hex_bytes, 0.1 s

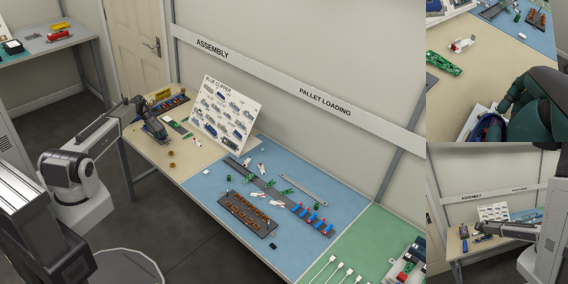R -286 1214 1489, 17 97 15, 67 0 -75, 4, tips 17 31 104, 18 64 105, 7 36 87, -9 32 78, -18 32 70. Base. Camera 2065, -1 65 76, 100 1 0

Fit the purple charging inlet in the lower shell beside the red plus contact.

84B7D57A28267FF75BD8F8007E08067F3828800800800800800800800800800800800800800
